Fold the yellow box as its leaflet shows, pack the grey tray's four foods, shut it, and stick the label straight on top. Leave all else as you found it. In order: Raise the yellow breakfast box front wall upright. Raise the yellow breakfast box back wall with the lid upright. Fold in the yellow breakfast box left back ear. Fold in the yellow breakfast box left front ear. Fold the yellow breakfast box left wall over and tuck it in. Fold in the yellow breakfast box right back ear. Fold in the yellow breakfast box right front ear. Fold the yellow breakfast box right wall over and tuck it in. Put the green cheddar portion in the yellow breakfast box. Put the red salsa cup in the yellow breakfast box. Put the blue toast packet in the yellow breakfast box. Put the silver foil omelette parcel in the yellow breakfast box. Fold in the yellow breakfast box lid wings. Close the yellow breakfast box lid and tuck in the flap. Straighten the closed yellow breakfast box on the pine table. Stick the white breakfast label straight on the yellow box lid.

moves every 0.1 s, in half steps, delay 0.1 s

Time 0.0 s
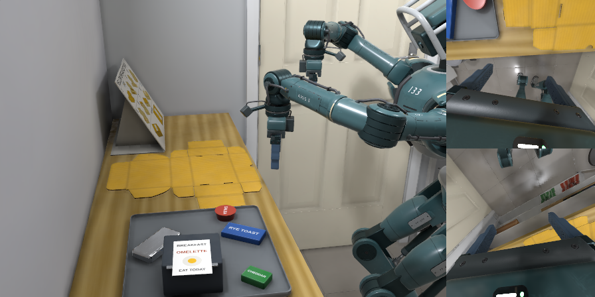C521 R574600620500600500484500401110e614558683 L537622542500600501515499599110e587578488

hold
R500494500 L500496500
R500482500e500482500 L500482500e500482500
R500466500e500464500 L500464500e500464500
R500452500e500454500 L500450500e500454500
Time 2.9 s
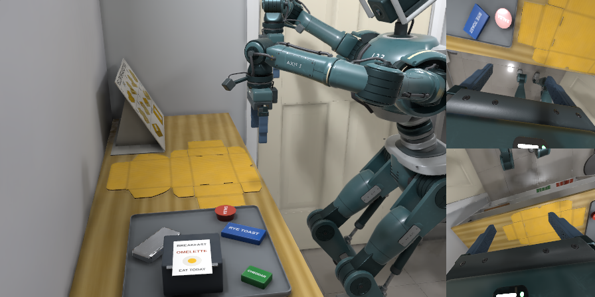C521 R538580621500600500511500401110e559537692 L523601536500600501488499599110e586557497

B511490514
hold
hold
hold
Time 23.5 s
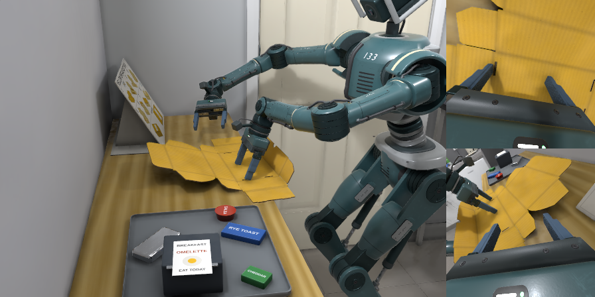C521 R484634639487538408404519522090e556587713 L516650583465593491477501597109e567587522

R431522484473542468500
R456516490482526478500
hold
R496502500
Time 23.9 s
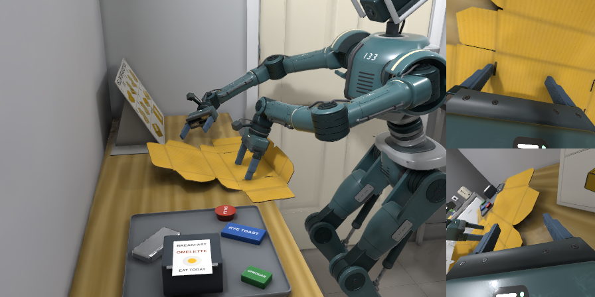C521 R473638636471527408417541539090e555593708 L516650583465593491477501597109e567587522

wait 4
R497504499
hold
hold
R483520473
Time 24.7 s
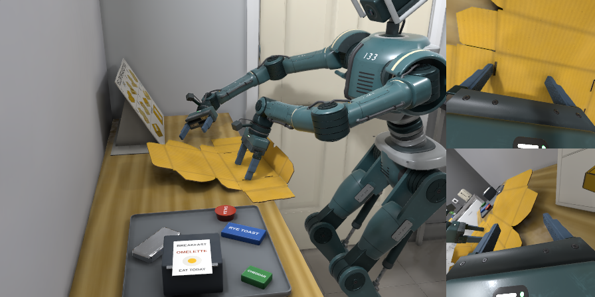C521 R473638636471527408417541539090e555593708 L516650583465593491477501597109e567587522

R466532446497498499500
R470530429
R484520430
R498508433500500500500
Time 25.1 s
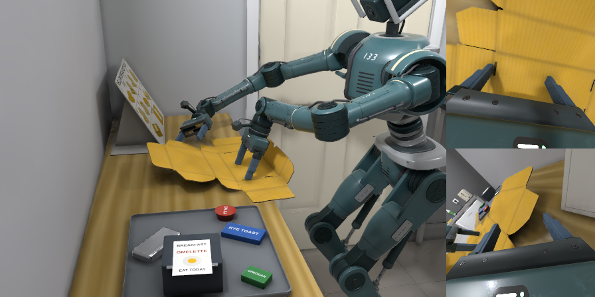C521 R469642623472526408417541537090e550598694 L516650583465593491477501597109e567587522

R507498439498498501500
R527478457492484498500
R548458482486468497470e493484497
R561448499482458497500
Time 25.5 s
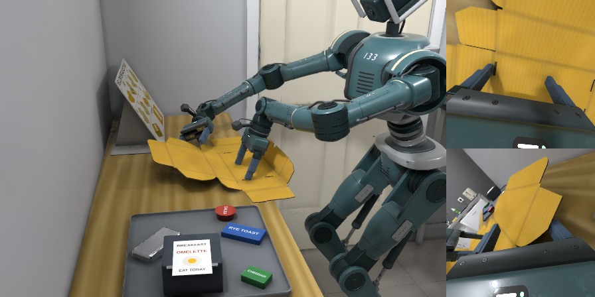C521 R474638614482521404414544526087e549597692 L516650583465593491477501597109e567587522

R567454510484454501460
R569482516494452509460
R568504521501452521460
R560528517508456535460
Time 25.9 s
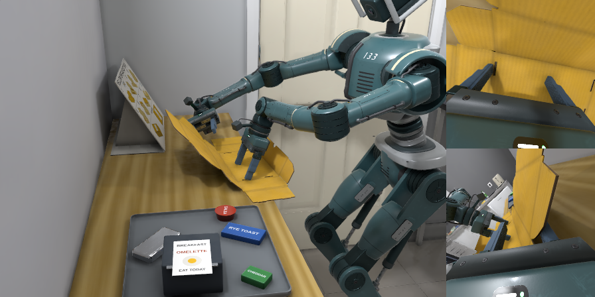C521 R489632618514516402408538493051e548596690 L516650583465593491477501597109e567587522

R549540507510464546461
R540542492511474552500
R529540486511484552500
R518528487507492533500
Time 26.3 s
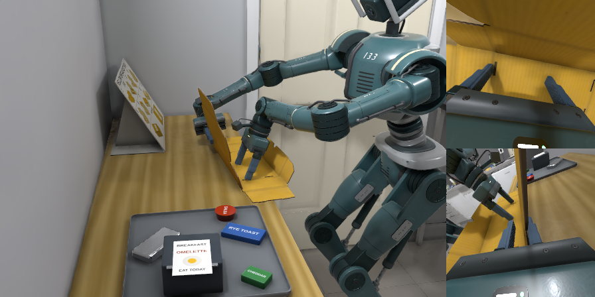C521 R497639618525530408403506476015e548594693 L516650583465593491477501597109e567587522

R507516493501496513485
hold
hold
hold
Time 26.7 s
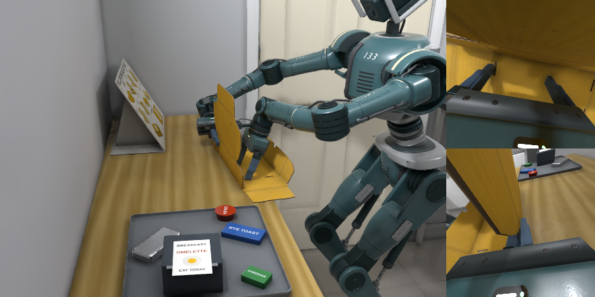C521 R498640617525532409403500474003e549594695 L516650583465593491477501597109e567587522

R497508495501500502500
R497508495504500502500
R497510495507500503500e494488499 L503526498496502493460
L507502500500498488460
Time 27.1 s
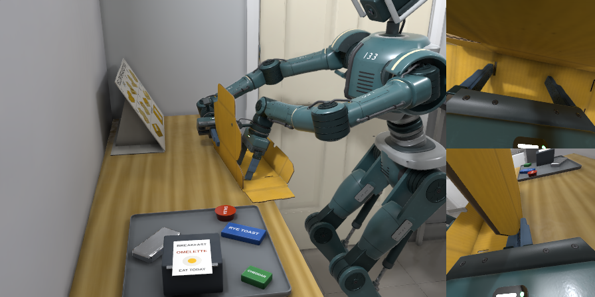C521 R498640617524532409403501474003e549594695 L516650583465593491477501597109e567587522

L511476503506494480460
R496510498 L510458501509494473460
L509454499509500469460
R503510505506508501500 L503468493505508471460
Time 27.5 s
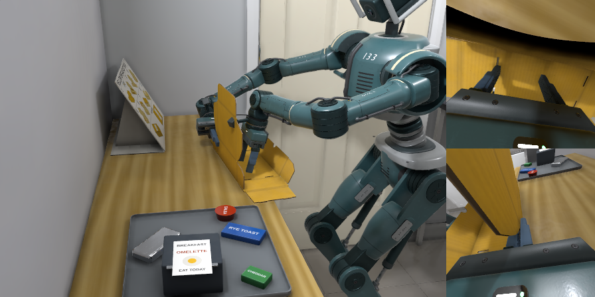C521 R498640617525533409404500474003e548593695 L518643583482598496474500597072e566584522

R508510509506514501500 L494474487504514476460
R513510513506518501500 L491478486503516479460
R511510514506518501500 L491480482504516483460
R507510512506512501500 L502488458501510497460
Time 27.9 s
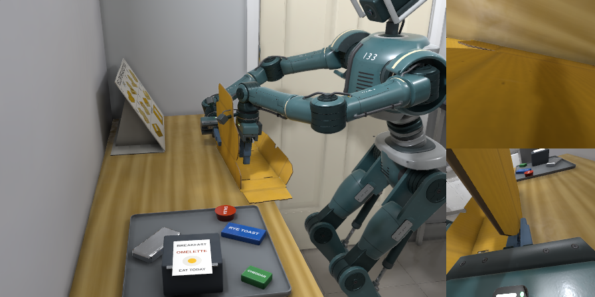C521 R500640618516533407401500484003e552592704 L517638581498600500485499599036e565582523

L514498432501502509464
L525508420522494512500
L532512419545488507500
L533512418555486505500
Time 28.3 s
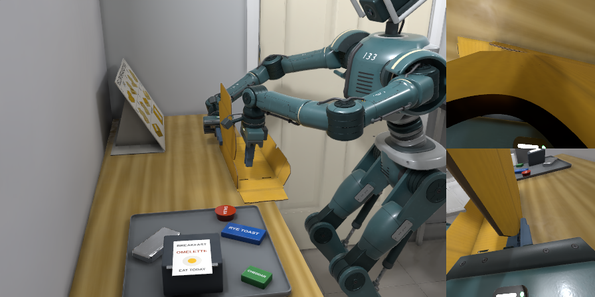C521 R501640619514534407401500485003e553591706 L522639565491598515482484597000e579584504

L527512422558486506500
L503512430560484505500
R498508501 L473512439557484504500
L443514446557484504500
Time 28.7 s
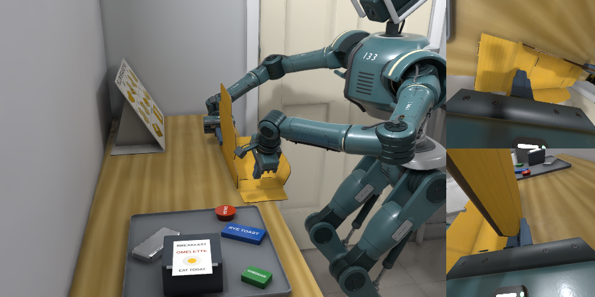C521 R501640619514534407401500485003e553591706 L523641551483583553474445579000e599591489

L427514456554486506500
L447510472535490504500
L479504492
L497498502501500502500
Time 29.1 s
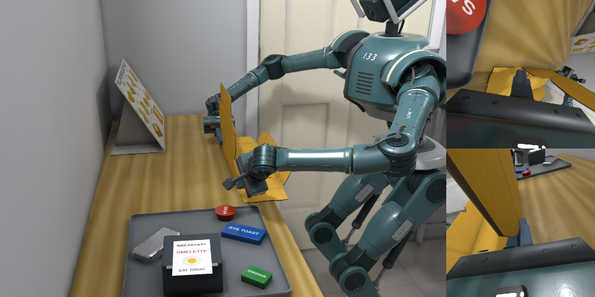C521 R501640619514534407401500485003e553591706 L513643544476566571471426560000e599597492

hold
hold
L472504513503500501500
L447506529506498501500
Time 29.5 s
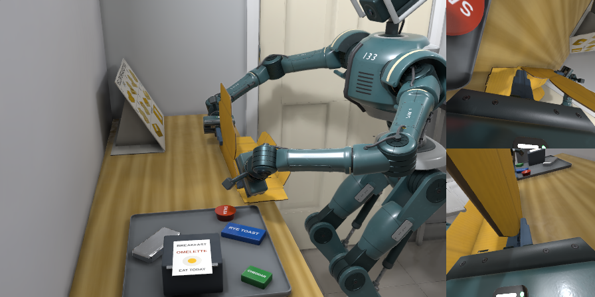C521 R501640619514534407401500485003e553591706 L511643545476566571472425560000e597598493

L457504548504500502500
L488500557500500504500
L525498548491498513500
L551500529482496521500
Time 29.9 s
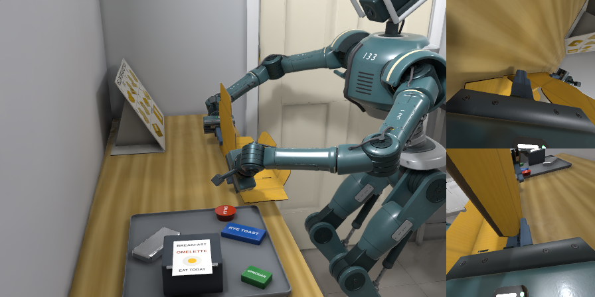C521 R501640619514534407401500485003e553591706 L507643555473565571474424560000e594599496

L563500522471494525500
L562502532462492526500e539458464
L549500545456494523500e504456483
L536500553450496518500
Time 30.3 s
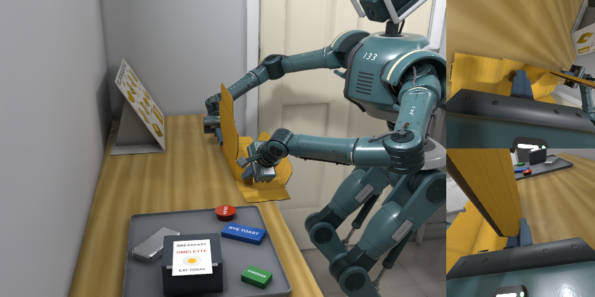C521 R501640619515534407401500484003e552591705 L519643562457575550483439577000e601592489

L514500560444496509500
L496500561443496503500
L476498555450498499500
L464498544462500496500
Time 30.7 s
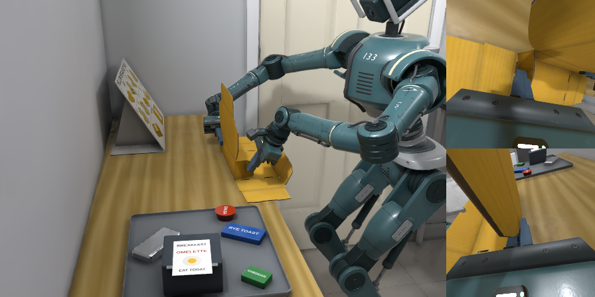C521 R501640619515534407401500484003e553591705 L519643574454587518484472595000e584591500

L455500538470502493500
L455500533472502494500
L466500521483502496500
L485498507493500497500
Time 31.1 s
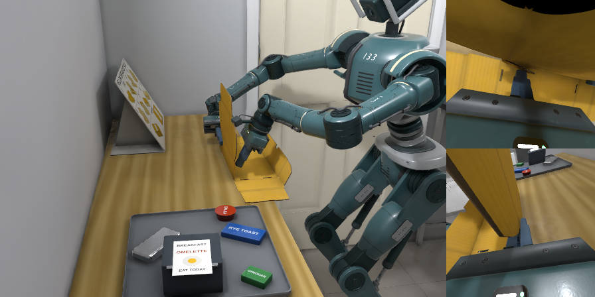C521 R501640619514534407401500485003e553591706 L511643580458591502484491598000e571588515

L530476481497500492500
L577448461494502483500
L606432447492502476500
L617434445493502474500
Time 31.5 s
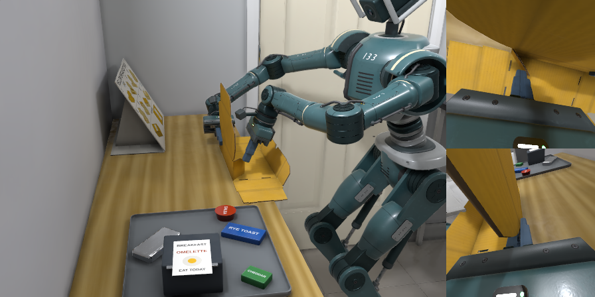C521 R501640619514534407401500485003e553591706 L524634574467594498484496599000e575582508

L617458457496502482500
L616488470
L607520482
L597542486
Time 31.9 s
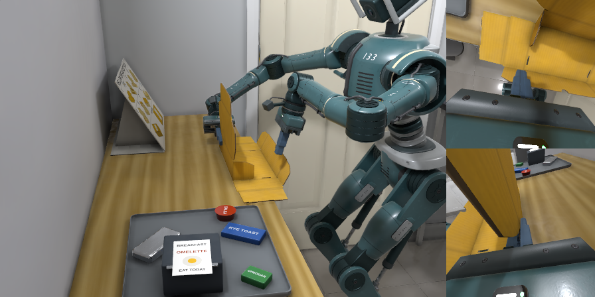C521 R501640619514534407401500485003e553591706 L547630567474596497485499599000e584580498

L566566492499500498500
L528582496
L499582494
L478566488
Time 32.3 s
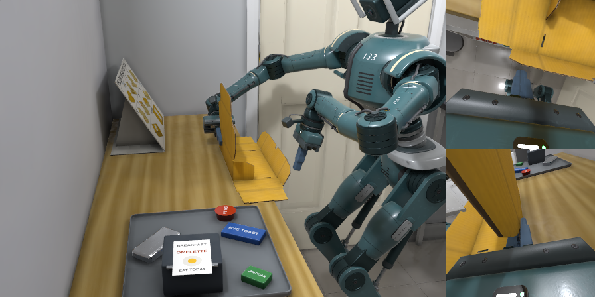C521 R501640619514535407401500485003e553591706 L556645566474597496485500599000e588588496

L459530481506500499500
L444498479512502497500
L438474487521502492500
L437468502529504486500
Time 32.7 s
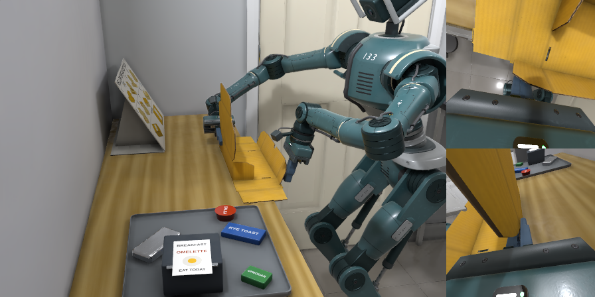C521 R501640619513535407401500486003e553591706 L545647562478597504486492599000e591587493

L441468523529504479500
L448468542522504472500
L467476561510504468500
L485488566497502469500e426492570
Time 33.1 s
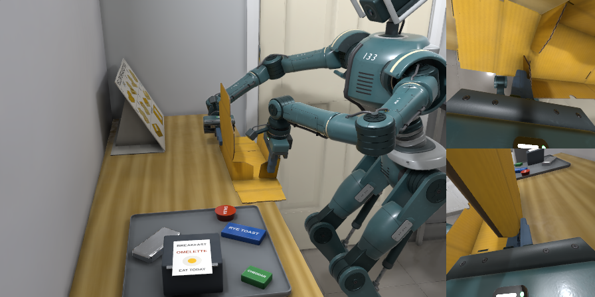C521 R501640619513535407401500486003e553591706 L535641569497598520485479597000e583586500

L499498562488502474500e433490570
L511506552482502483500
L521512541482502490500
L521514534484500493500
